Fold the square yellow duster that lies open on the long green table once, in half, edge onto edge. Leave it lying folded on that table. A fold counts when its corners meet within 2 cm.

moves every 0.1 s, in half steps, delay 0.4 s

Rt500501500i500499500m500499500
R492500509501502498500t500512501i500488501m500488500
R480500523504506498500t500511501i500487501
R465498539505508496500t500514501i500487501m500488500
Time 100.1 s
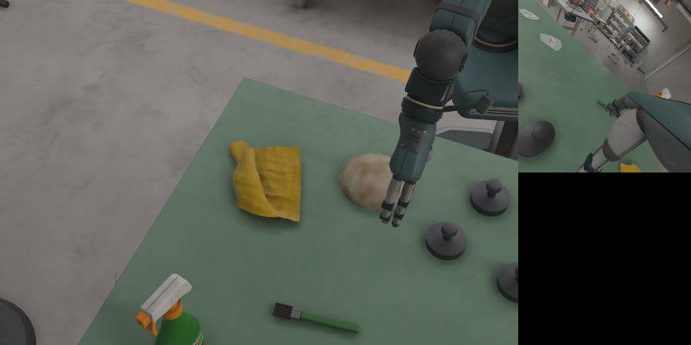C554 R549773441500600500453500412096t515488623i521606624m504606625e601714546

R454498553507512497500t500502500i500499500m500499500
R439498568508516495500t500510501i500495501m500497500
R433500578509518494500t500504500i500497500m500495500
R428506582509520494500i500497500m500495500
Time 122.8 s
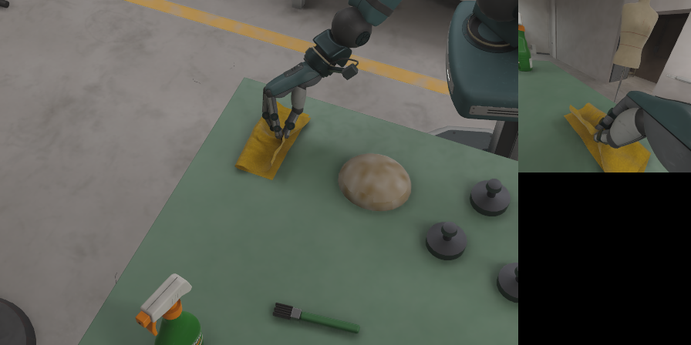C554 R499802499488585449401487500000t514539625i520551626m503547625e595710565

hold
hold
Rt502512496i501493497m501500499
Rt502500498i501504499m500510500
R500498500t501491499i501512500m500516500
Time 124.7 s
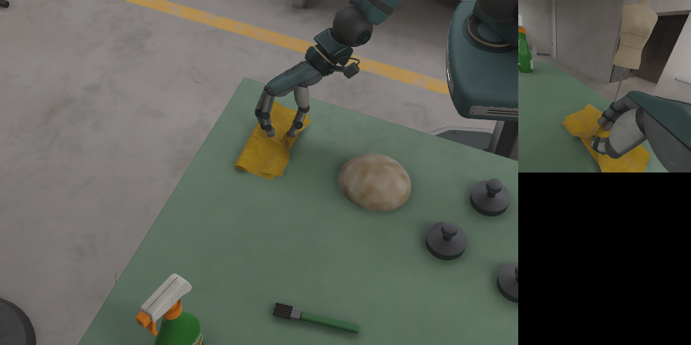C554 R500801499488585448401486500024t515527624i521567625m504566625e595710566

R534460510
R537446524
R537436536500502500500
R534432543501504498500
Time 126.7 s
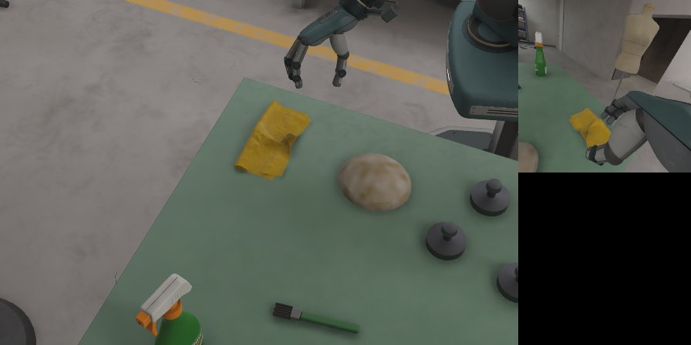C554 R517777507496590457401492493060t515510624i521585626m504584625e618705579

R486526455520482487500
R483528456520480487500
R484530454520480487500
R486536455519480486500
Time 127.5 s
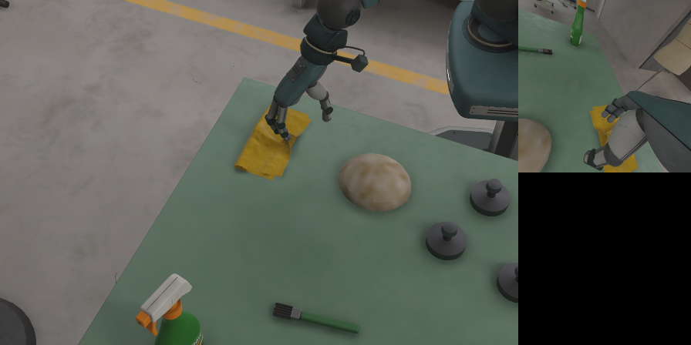C554 R510788489524597491408519466066t515506624i521587625m504587625e592712559

R499520494
R501508498500500500500
R500502500
hold
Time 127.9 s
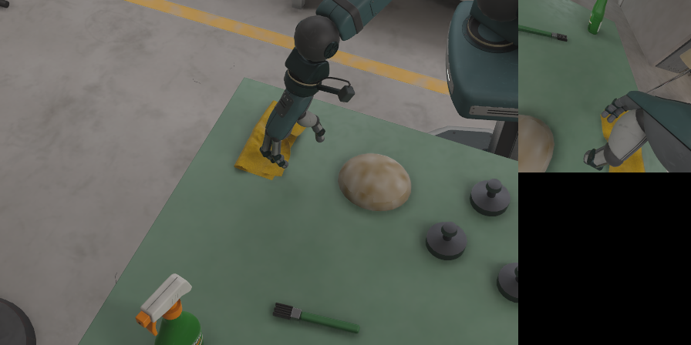C554 R508797482532595506415531458066t515506624i521587625m504587625e582720550

hold
hold
R502504501
R503506499
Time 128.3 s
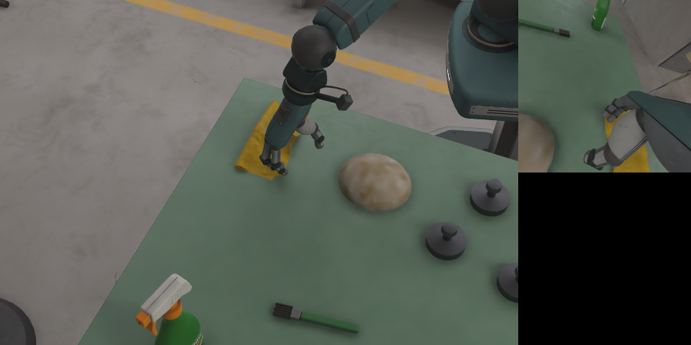C554 R508799482533594507415532458066t515506624i521587625m504587625e581721548

R503508499
R503508499
R500506500
R500506500
R500508500
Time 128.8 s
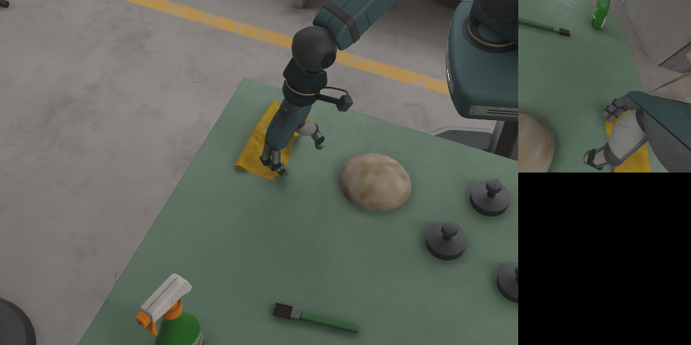C554 R508800482533594507415532458066t515506624i521587625m504587625e581721548

R500506500
R500506500
R502510501m501501501
hold
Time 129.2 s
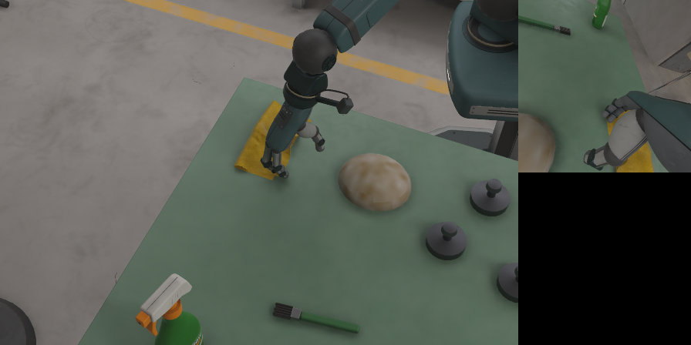C554 R508802481533594506415532458066t515506624i521587625m504587625e581721548

R500500500m501503501
Rm500503501
Rm500503501
R503502499
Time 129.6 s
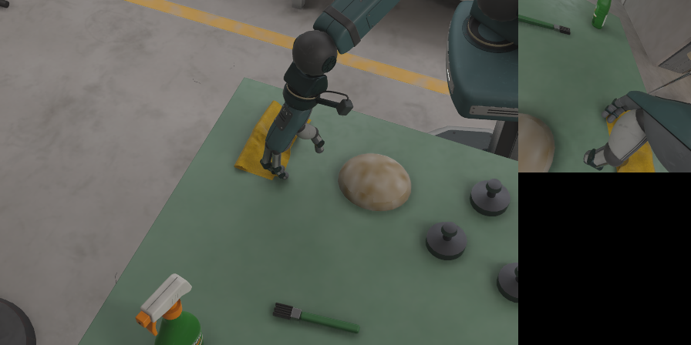C554 R508802481532595506415531457065t515506624i521587625m504586624e580721548

hold
Rm499503501
hold
R502504497
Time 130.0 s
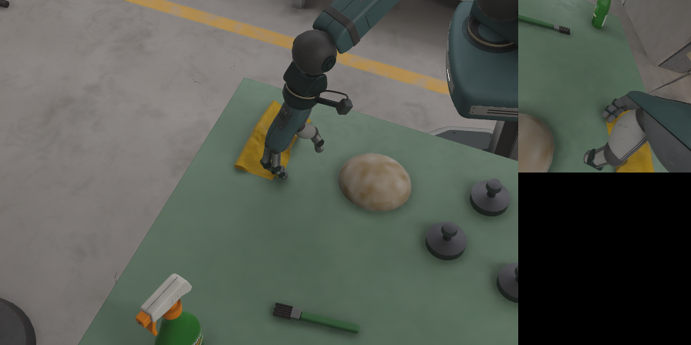C554 R508802481532594506415532458065t515506624i521587625m504587625e580722548

R499506494m500504501
R495506490501498498500
R494506484
R494506484
R496506488m500506500
Rm500507500
hold
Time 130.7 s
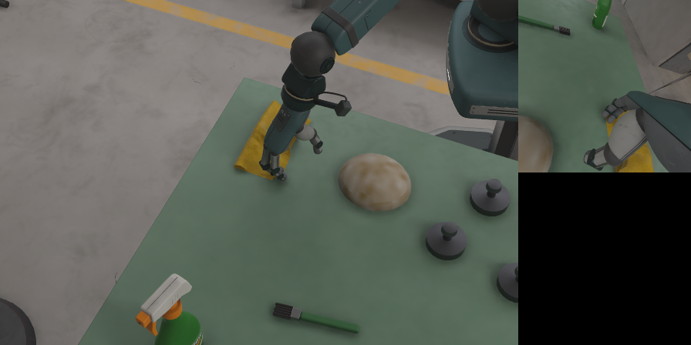C554 R507802480532594507416532457065t515506624i521587625m504585625e580722547

R502504497m500508501
hold
R502500497
R504490500m500508501
R508478510500500500500
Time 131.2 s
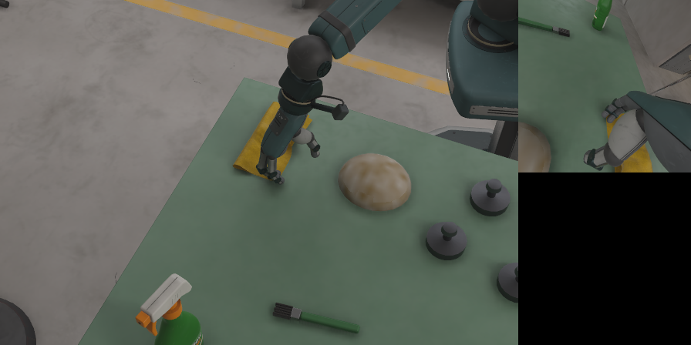C554 R506802479532594507416532457065t515506624i521587625m504586625e578724546

R516464527500502500500m500501500
R525460550500504500500m500495500
R533470567500506500500m500494500
R539482580500508500500
R542494587501508498500
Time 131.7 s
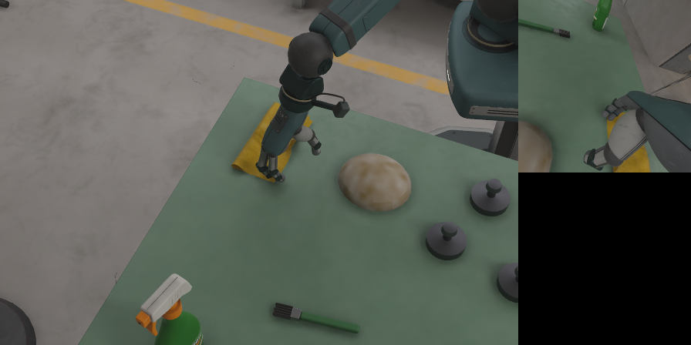C554 R506800479532594507416532457069t515506624i521587625m504593626e579723547

R539506583501508498500
R534520569501508498500
R523528553501506498500
R513528532
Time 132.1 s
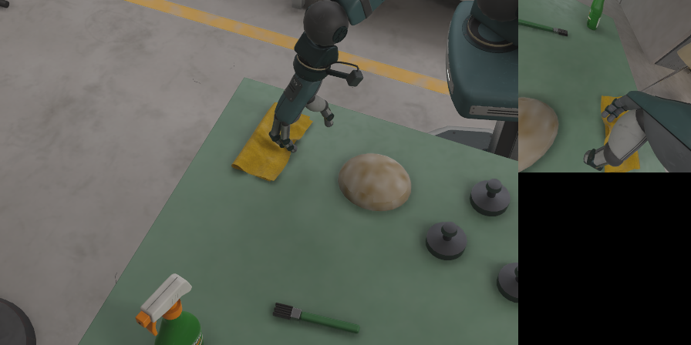C554 R514794493532595505414531461066t515506624i521587625m504588626e589714557

R505522515500502500500
R501512506
hold
hold
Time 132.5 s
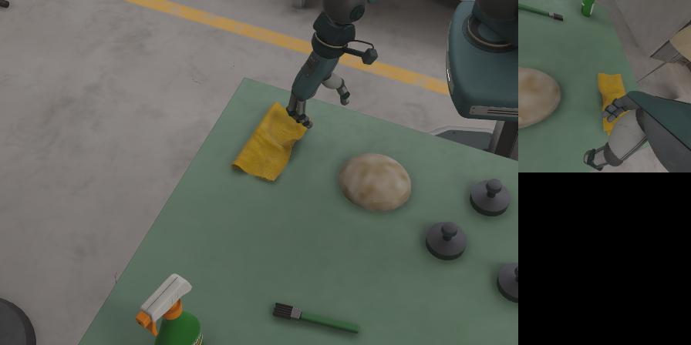C554 R521797508533594503412532466066t515506624i521587625m504588626e598709566

hold
R501502498
R502504497500498500500
R504506498
R503506499
R500506500
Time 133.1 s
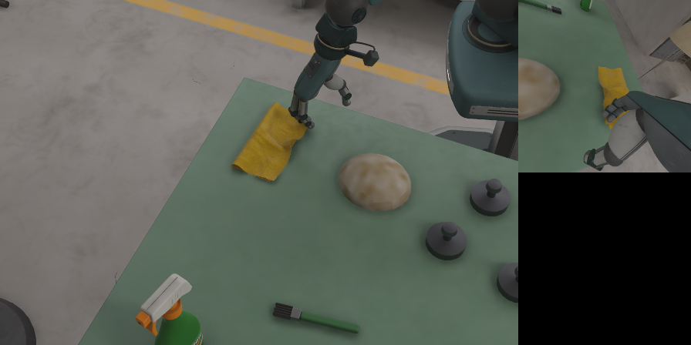C554 R522800509533594503411532467066t515506624i521587625m504588626e598709566

R500508500
R500508500
R500508500
R502508501m500501500
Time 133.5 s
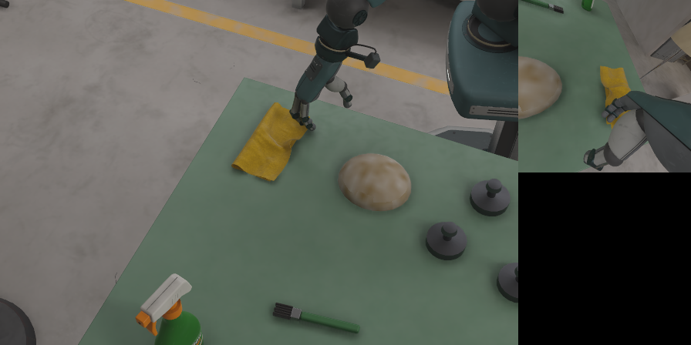C554 R523801509533594503412532466066t515506624i521587625m504588626e598709566

hold
R500500500
Rm500503501
hold
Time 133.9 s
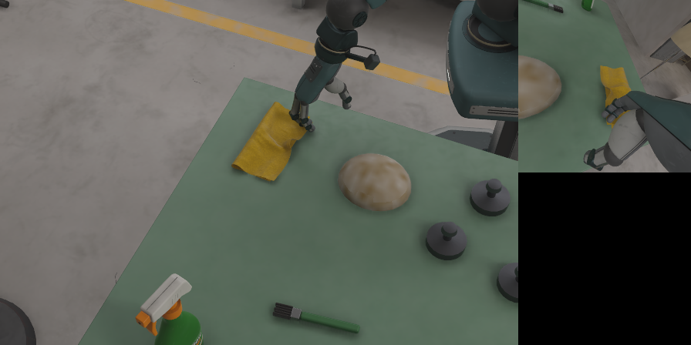C554 R522802509532595503411531466065t515506624i521587625m504586625e598709566

hold
hold
Rm499502500
R503502499
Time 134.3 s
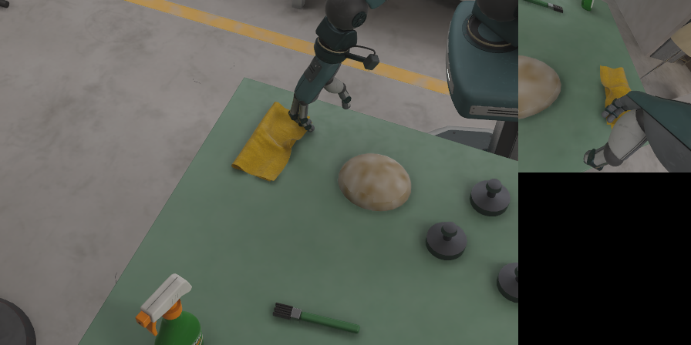C554 R522802509532595503411532466065t515506624i521587625m504586625e598709566

R503504502m499503500
R504506505
R505504510501502498500m500502501
R507504514
R506504513501502498500
R505506510
R503506507501502498500
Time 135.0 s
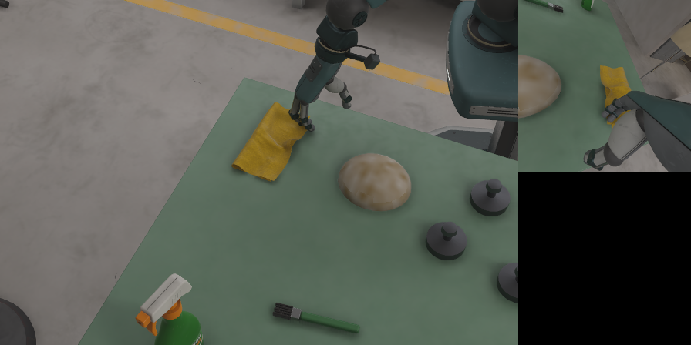C554 R522802509532595503411531466066t515506624i521587625m504587625e598709566

hold
hold
R503498499t500498500i500502500m499504501
R504488500t500488500i500511500m499517500
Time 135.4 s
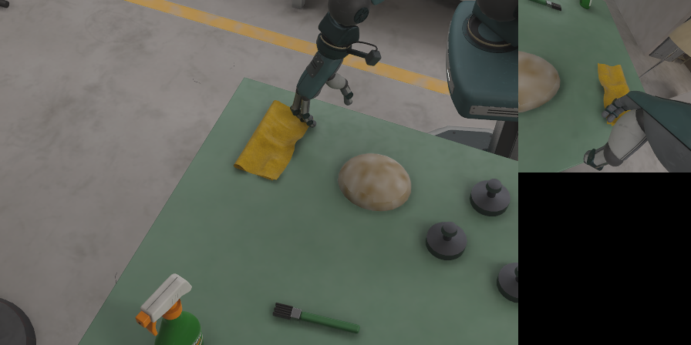C554 R523802512532595503411531467066t515506624i521587625m504587625e599708567

R504472500500500500500m499518500
R504456498499500502500i500509500m500510499
R508444498498500503500m500499500
R513436499497498505500
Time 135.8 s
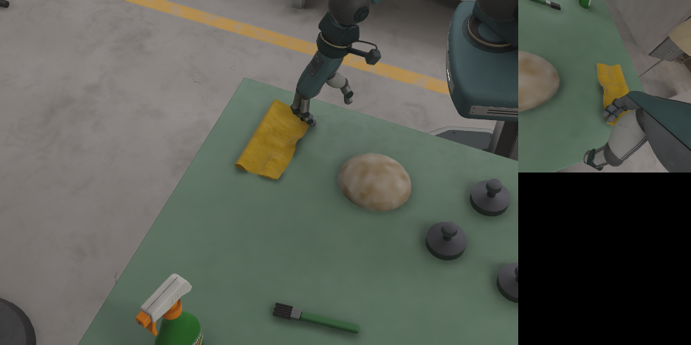C554 R523802512533595503411532467066t515506624i521587625m504588625e600708567

R521434497495496508500
R525438497493496510500
R527446496492496512500
R527456496492496512500
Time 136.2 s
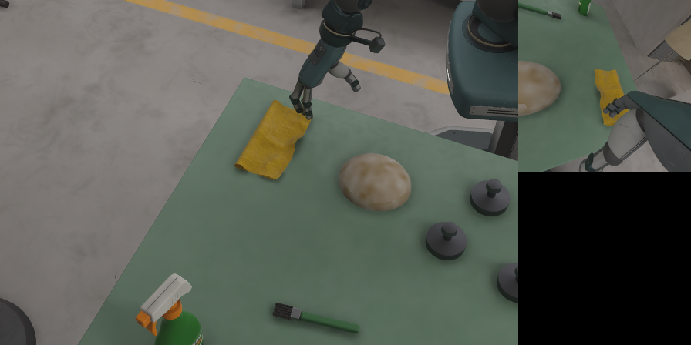C554 R524793512531595502411530467091t515494624i521599625m504603625e604707570

R524470496495496508500
R517482496496498507500
R508492498
hold
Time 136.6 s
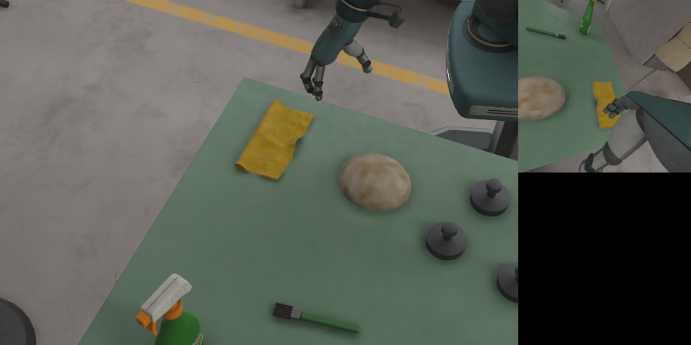C554 R528781512525597499410523464090t515494624i521599626m504600626e613705576

hold
hold
R500500500500500500500
hold
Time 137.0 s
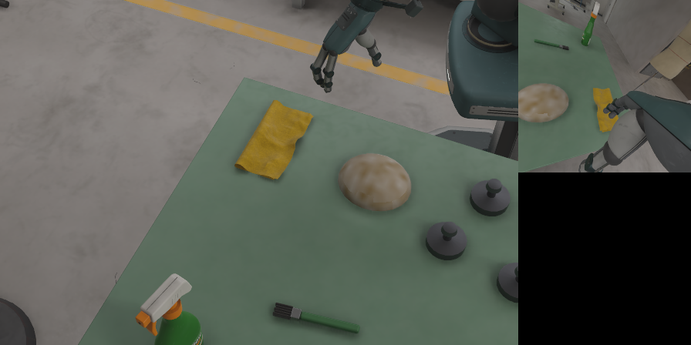C554 R532775511519598495409515461090t515494624i521599626m504600626e619705579

hold
hold
hold
hold
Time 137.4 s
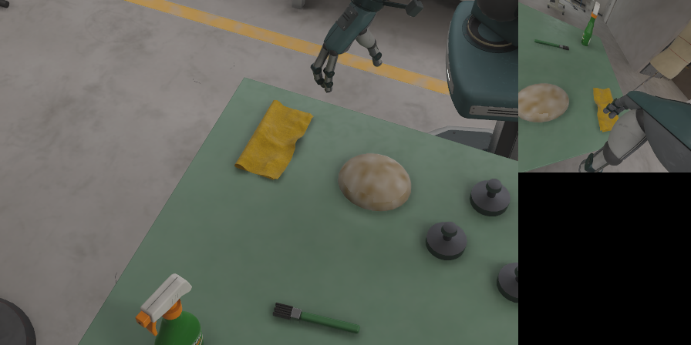C554 R533775511519598495409516461090t515494624i521599626m504600626e619705579

hold
hold
hold
hold
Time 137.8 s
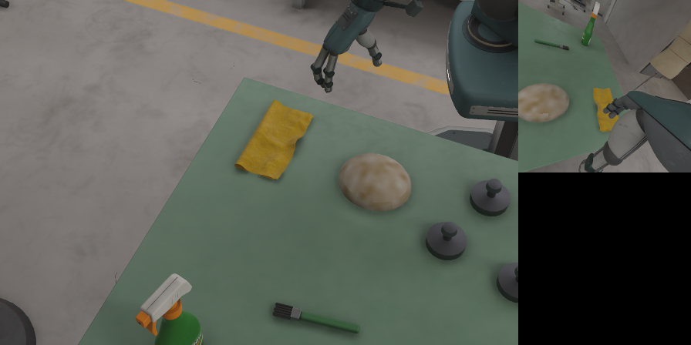C554 R533775511519598495409516461090t515494624i521599626m504600626e619705579

done
